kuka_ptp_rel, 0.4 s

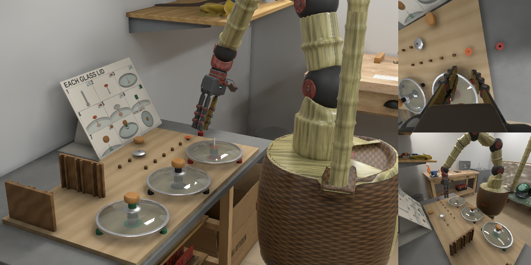R joints 47 20 39 85 30 42 -50, 485 -343 91, 22 25 -94, -31 -90 -32, 38. Torso joints 262. Base. Camera -52 1391 772, 28 -89 -37, -95 -30 1

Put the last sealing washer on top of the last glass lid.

PTP_REL {A1 -9.50, A2 7.66, A3 -4.58, A4 -6.43, A5 -25.20, A6 -1.04, A7 20.70}
